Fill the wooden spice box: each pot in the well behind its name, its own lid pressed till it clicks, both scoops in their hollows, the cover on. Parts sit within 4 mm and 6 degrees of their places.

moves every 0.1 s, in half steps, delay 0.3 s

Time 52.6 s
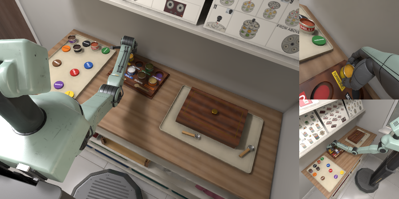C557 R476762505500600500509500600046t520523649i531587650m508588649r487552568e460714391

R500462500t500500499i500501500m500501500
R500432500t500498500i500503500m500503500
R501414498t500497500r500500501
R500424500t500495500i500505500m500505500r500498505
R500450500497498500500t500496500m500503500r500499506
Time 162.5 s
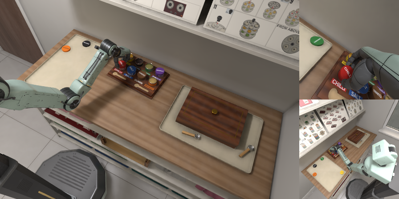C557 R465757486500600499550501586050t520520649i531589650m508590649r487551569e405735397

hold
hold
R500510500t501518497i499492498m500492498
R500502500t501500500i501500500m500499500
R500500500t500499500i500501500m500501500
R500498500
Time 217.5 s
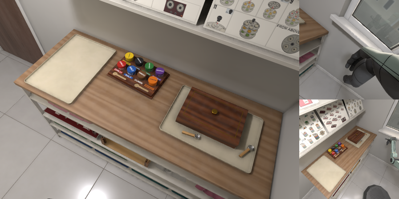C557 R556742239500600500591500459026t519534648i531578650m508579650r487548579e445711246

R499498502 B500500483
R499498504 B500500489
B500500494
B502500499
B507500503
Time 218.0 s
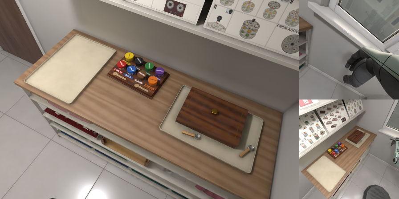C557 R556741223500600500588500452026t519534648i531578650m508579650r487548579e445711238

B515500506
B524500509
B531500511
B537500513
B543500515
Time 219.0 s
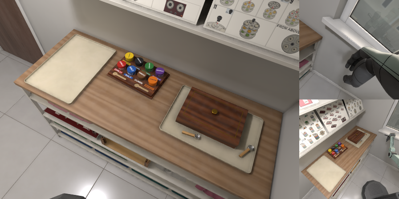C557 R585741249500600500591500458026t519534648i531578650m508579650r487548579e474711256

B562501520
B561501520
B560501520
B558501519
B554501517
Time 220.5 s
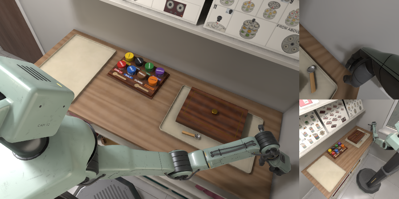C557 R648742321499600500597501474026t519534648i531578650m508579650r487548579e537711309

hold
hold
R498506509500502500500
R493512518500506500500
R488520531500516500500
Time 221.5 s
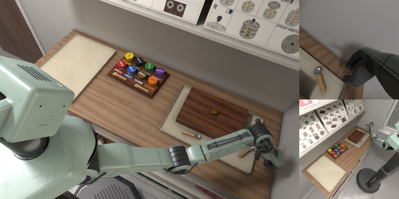C557 R645748330500600501590501456026t519534648i531579650m508579650r487548579e536711316

R485534544500532500500
R485536544500528500500
R489528533500518500500
R495520516500510500500
hold
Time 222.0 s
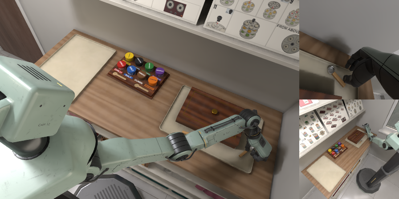C557 R641758343500600500573500432026t519534648i531579650m508579650r487548579e537704328

R500502500
hold
hold
hold
hold
hold
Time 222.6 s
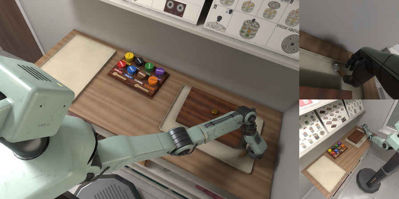C557 R641760345500600500570500429026t519534648i531579650m508579650r487548579e537702329

R500506500
R500516503t500501501i500497500m500498500
R502524504t500505501i500494500m500495500
R502528501t500505500i500493500m500495500
R500522500t500507500i500493500m500494500
R500514500t500507500i500493500m500494500
R500506500t500501500i500498500m500494500
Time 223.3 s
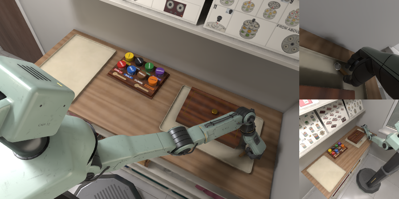C557 R641764346499600500570501429020t519536649i531574651m508575650r487548579e538700330

Rt500504499i500497499m500499499
Rt501509497i499495498m500498498r500500499
Rt502515495i499493497m500496497r500500496
Rt502515495i499493497m499494497
Rr500500496
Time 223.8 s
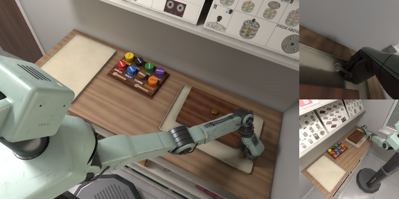C557 R641767345500600500570501429011t519540650i531569651m508570650r487548579e538700330

Ri498492498r500500497
Rm500494498r500500497
Rr500501497
hold
R500498500i499492497r500501497
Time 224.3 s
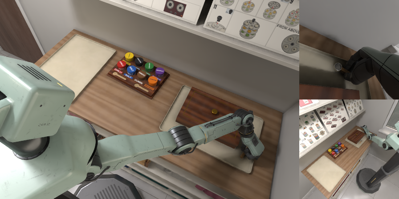C557 R641767345500600500570500429009t519542649i531569650m508571650r487548574e538700330

R500486500
R497470500r500501497
R492446504500498500500
R484426510500496500500
R470426522500492500500r499501499
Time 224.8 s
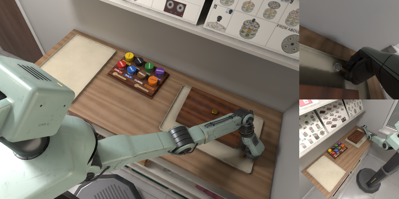C557 R641765345500600500570500429009t519541649i531569650m508571650r487550569e537701330

R455440531499488502500
R446450539499484502500
R434464547499480502500
R421478555499476502500
R413488558499474502500
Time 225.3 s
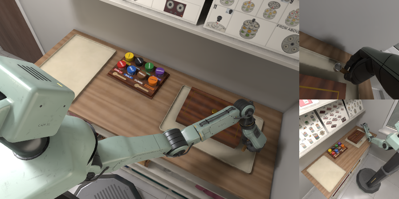C557 R633747351500600500575500434009t519541649i531569650m508571650r486551567e530711331

R410496561499472502500
R409502563500472503500
R408502565500472503500
R408500565500472503500
R408500565500472503500
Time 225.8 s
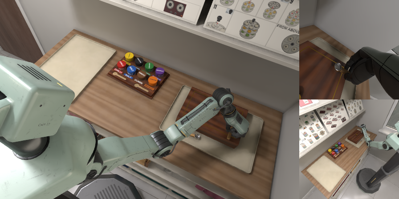C557 R610743366501600500589499454009t519541649i531569650m508571650r486551567e514725334

R407502562500472503500
R409502563500472500500
R409500563500472500500
R409500563500472503500
R408502565500472503500
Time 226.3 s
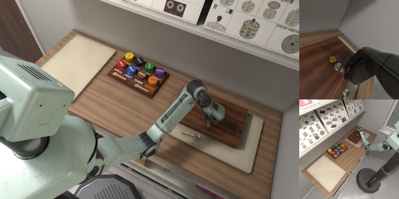C557 R585743383501600500598499479009t519541649i531569650m508571650r486551567e499733336

R408500565500472503500
R409500563500472503500
R410500561500472503500
R410502561502472501500
R409500563500472500500
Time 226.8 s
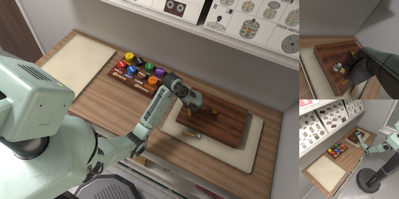C557 R559743401501600500600499505009t519541649i531569650m508571650r486551567e487737339

R409500560499472502500
R410500561500472503500
R410500561502472501500
R409498563502474501500
R410498561502474501500
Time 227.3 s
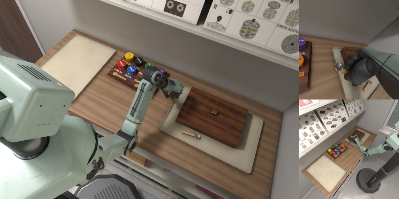C557 R534743418500600499595500532009t519541649i531569650m508571650r486551567e477738343

R410500561502472501500
R410502561502472501500
R410500561502472501500
R410500561502472501500
R410502561500472503500t503513496i498492497
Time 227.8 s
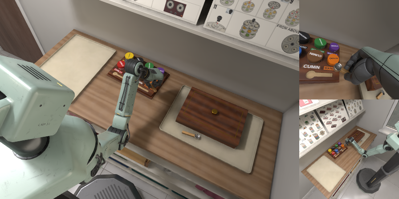C557 R508743435501600500583500556009t519541649i531569650m508571650r486551567e468737348

R410506561500472503500
R411512560502474501500
R413522558502474501500
R417530556502478501500
R431544548503484500500
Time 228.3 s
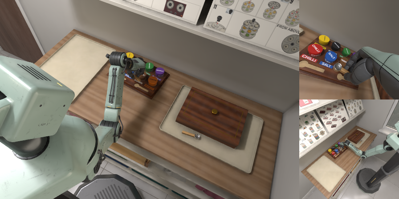C557 R483744453500600499565501576009t520541649i531569650m508570650r486551567e460733356

R449554536503490500500
R472548519
R489532507502498501500
R500516500
R503504500
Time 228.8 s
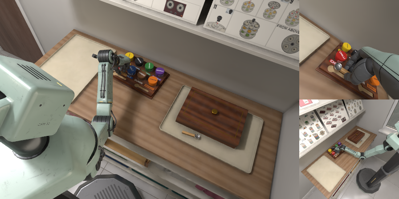C557 R464755465501600499552500585009t520541649i531569650m508570650r486551567e454731358

hold
hold
hold
hold
hold
R503508502500506500500
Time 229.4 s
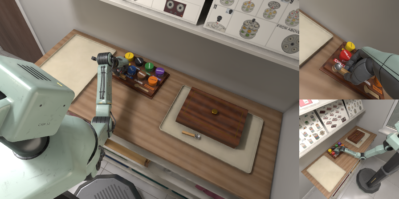C557 R463758466500600500552500585009t520541649i531569650m508570650r486551567e454732357

R505518504500510500500
R502518504500508500500
R500514500
R500510500
Rt501510498i499494498m500496498
R500502500t500503499i500498499m500498499
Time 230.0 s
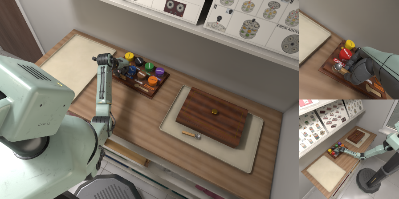C557 R464762467500600500557500582009t520541649i531569650m508570650r486551567e454731357

Rt500500499i500501500m500501500
Rt500500499
Rt501500500i500501500m500501500
Rt500499500i500501500m500501500
Rt500497500i500503500m500503500
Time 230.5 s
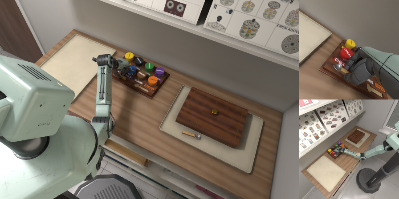C557 R464763467500600500557500582012t519539648i531570650m508571650r486551567e453732357

Rt500497500i500504500m500504500
Rt500499500i500503500
Ri500501500
hold
hold
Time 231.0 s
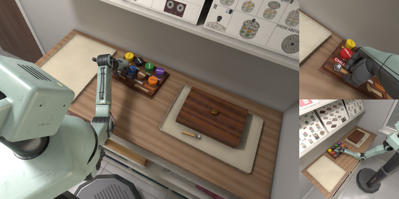C557 R464763467500600500557500583019t519537649i531574650m508575650r486551567e453732357

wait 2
R501498498
R501490498m499501500e501490498
R500476500e501476498
R500464500e500464500
R500456500i500501500m500499500r500498505e500460500
R500448500t500501500r501499506e500458503
R498452499r500500508e499460502
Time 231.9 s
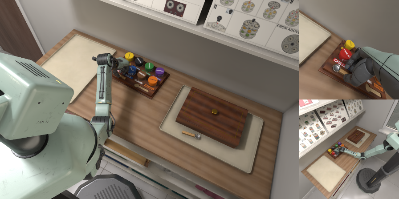C557 R464759467500600500557500582019t519537649i531574650m508576650r486551567e454727357

R497460500r500499507e500462500
R499464502e501462498
R500462500r501499503e501462498
R500462500e501462498
R500462500r500500501e501462498
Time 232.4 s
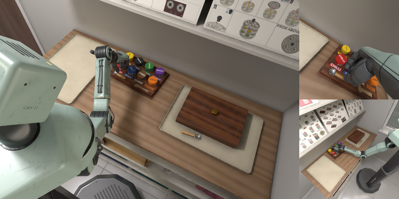C557 R464746466500600500557500582018t520538649i531575650m508575650r486549577e453716358

R500464500e501462498
R500462500e501462498
R503462500e501462498
R503460500e501462498
R501460498e501462498
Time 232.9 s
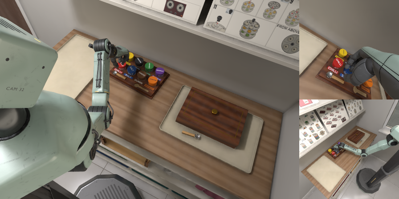C557 R464736467500600500557500582018t520538649i531575650m508575650r486549579e453705358

R500462500e501462498
R500462500e501462498
R500462500e501462498
R500468500e500462497
R500480500e501470496
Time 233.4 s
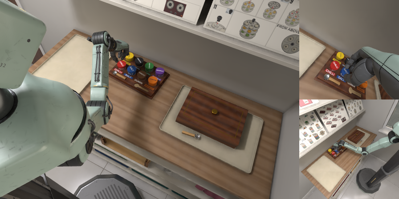C557 R464725467500600500557500582018t520538649i531575650m508575650r486549579e454694357

Re501486496
hold
R500498500
hold
hold
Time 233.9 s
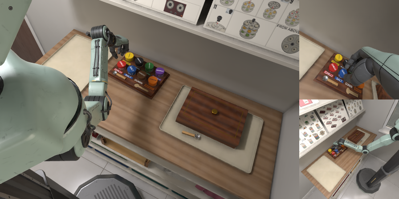C557 R464719466500600500557500582018t520538649i531575650m508575650r486549579e454688357

R514502498t500498500i500501500m501501500
R532504495t500496500i500504500m501504500
R559510490t500496500
R582514486
R599518482
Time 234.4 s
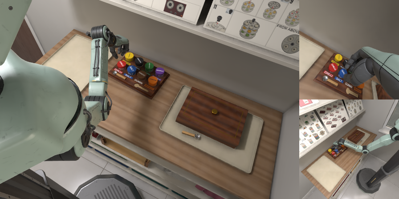C557 R466720466500600500557500582020t519537649i531575650m508576650r486549579e455688357

R604518478
R604518473502504501500
R599518469502510501500
R585516470501522498500
R567514474500534497500
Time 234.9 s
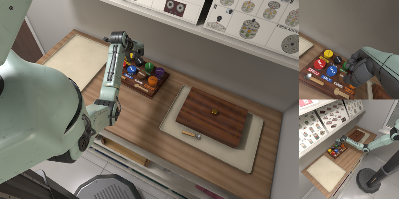C557 R491724462500600500557501582026t519534649i531579650m509579650r486549579e466691352

R557514474498538499500
R551512474498540499500
R550512476498540499500
R548510475500538500500
R548510472501538498500
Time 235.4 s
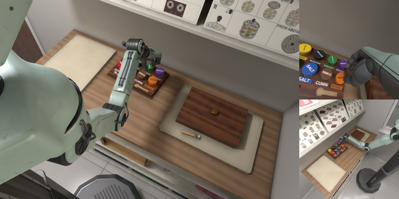C557 R512729454499600500577501564026t519534649i531579650m509579650r486549579e471692350

R546510470500538497500
R546510468498538499500
R545510466498538499500
R545512466498538499500
R540512466498536499500
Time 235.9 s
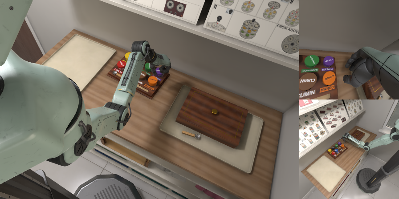C557 R525732446500600501595500532026t519534649i531579650m509579650r486549579e474690351

R540512463500538500500
R540510463500538500500
R540510460497538500500
R538512459497538500500
R536512457498538499500
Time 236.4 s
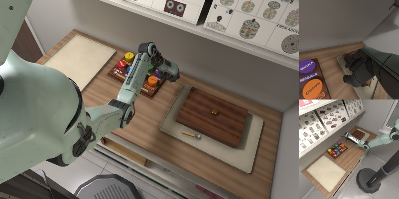C557 R537735436500600501600500495026t519534649i531579650m509579650r486549579e478688353

R536510457500538500500
R535510456500538500500
R532512454498538499500
R530512452497538500500
R530510452499538502500
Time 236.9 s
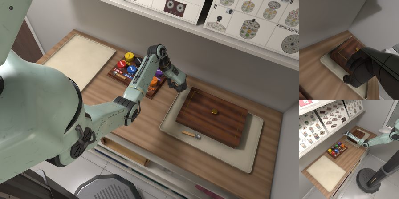C557 R547738424499600501591501459026t519534649i531579650m509579650r486549579e483685354

R527510453500536500500
R527512450498536499500
R526510452498538499500
R523510452499538502500
R518510461497530500500
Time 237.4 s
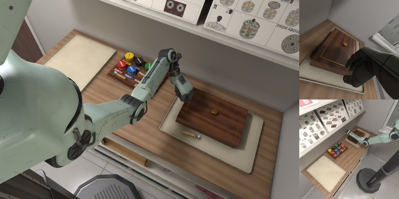C557 R556742411500600501571501429026t519534649i531579650m509579650r486549579e490683354

R514506470496522499500
R510504475497518500500
R510504475497518500500
R510506475494520501500
R510506475494520501500
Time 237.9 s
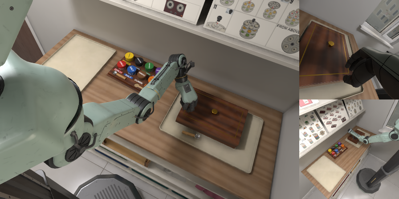C557 R561744400500600499547499412026t519534649i531579650m509579650r486549579e496680354

R510506475497518500500
R508506473497518500500
R508506473496518499500
R508504473496518499500
R507506475496518499500
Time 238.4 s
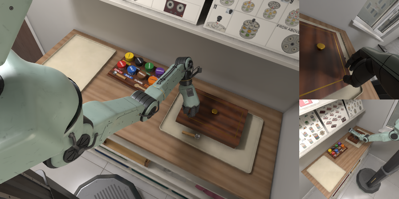C557 R564746393499600496530496405026t519534649i531579650m509579650r486549579e501676355

R508506473496520499500
R508506473497520500500
R507504478497518500500
R504504485
hold
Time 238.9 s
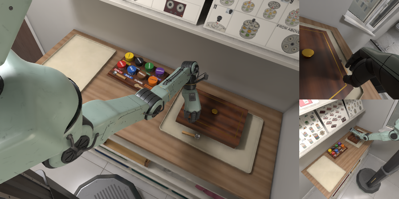C557 R566748385499600492512492401026t519534649i531579650m509579650r486549579e506672355

R498500499500500500500
hold
hold
R504502488498508499500
R507506475498518499500
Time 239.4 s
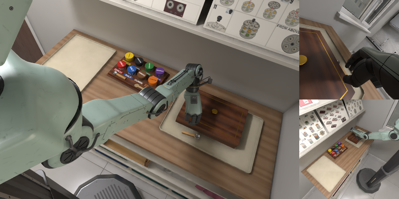C557 R567748383499600491506491401026t519534649i531579650m509579650r486549579e507671355

R512514453498524499500
R514522437498528499500
R511534445506520499500
R505540465511508499500
R501540483512502497500
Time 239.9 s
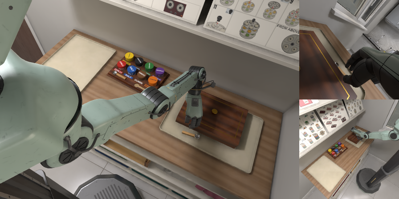C557 R569751375498599490491490401026t519534649i531579650m509579650r486549579e512671351

R499532494512500497500
R500518500
R500510500
Rt501497501
R500502503
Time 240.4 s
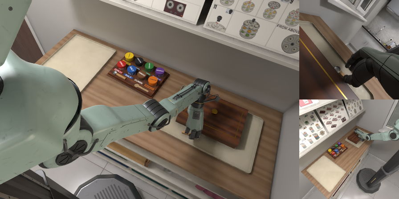C557 R570760368500600500484500401024t519536648i531579650m509579650r486549579e510679344

Rt501497501
hold
Rt501497500
hold
hold
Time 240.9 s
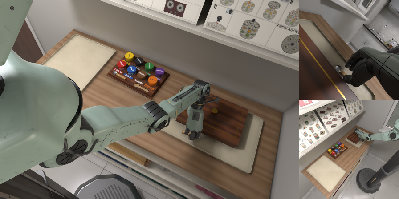C557 R570761368499600500484500401026t520534649i531579650m509579650r486549579e510679344

Rt500498500
hold
R501500498
R502504501
R500510503501502498500i500498500
R500520503t500503500i500495500m500496500
R500530500t500505500i500494500m500495500
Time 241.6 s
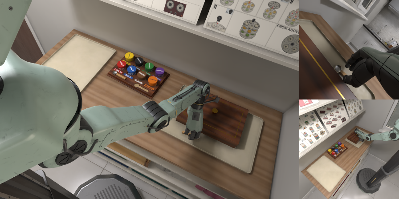C557 R570761368499600500484500401027t519533649i531579650m509579650r486549579e510678344

R502526501i500493499m500495500
R502518501t500503501i500493500m500495500
R500508500t500503501i500494500m500495500
R498504499t500499500i499500500m500495500
Rm500494500
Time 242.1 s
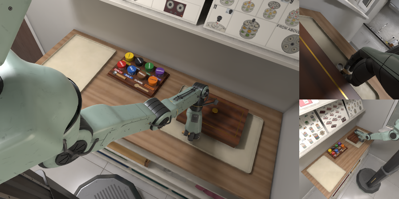C557 R570766369500600501484501401015t519538648i531571650m509574650r486549579e513674347

Rt501507498i499496499m499499499
Rt501513497i500493498m499499498r500500498
Rt501517496i499491498m499497498r500500496
Rt502515496m500494497
Rr500500497
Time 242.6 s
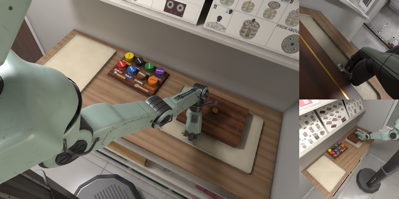C557 R570767369500600501484501401011t519539649i531569650m508569650r486549579e513674347

Rr500500497
Rr500500497
Rr500501497
Rr500501497
R500496500
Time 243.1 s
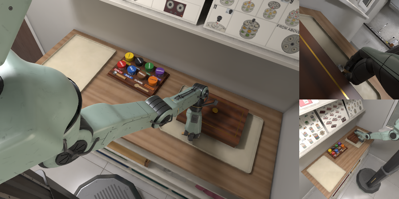C557 R570767369500600501484501401009t519541649i531568651m509570650r486549574e513674347

R500486500t503513496i498492497r500501497
R500470503
R498450509500496500500
R498436519500490500500r500501499
R494440531499480502500
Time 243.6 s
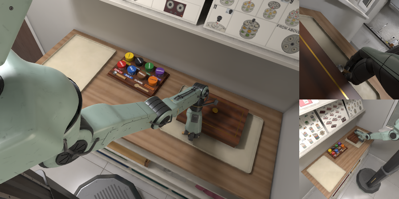C557 R570765369500600501483501401009t519541649i531568651m509570650r486550569e511676345

R494452543499470502500
R493466548498464499500
R493474551498462499500i499489496m499497499
R487480551500462500500
R487482551500462500500
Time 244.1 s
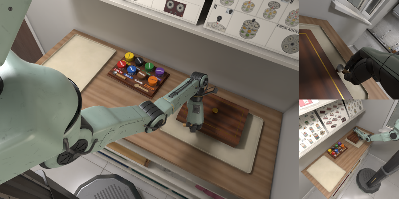C557 R569750377500600501502501400009t520541649i530569651m508568649r486552568e504681346

R487486548500462500500
R487490548501464498500
R483492548501464498500
R481492549500464500500
R480494551500464500500
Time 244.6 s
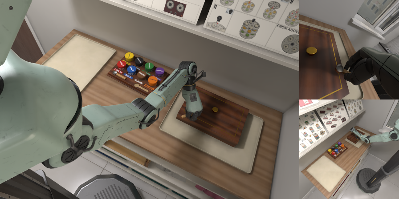C557 R566745391500600500538500407009t519541649i532568650m508570650r486552568e497682350

R479494549501462498500
R475496547503462500500
R474498546502464501500
R472498544500464500500
R472498544501464498500
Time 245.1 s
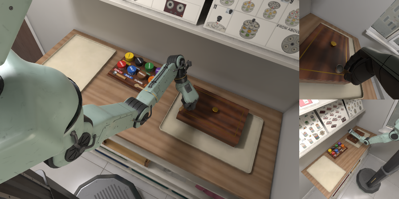C557 R560743405500600500568500427009t519541649i532568650m508570650r486552568e490685351

R469500542501464498500
R466500542502462501500
R465500541502462501500
R465500538501464498500
R463500537501464498500
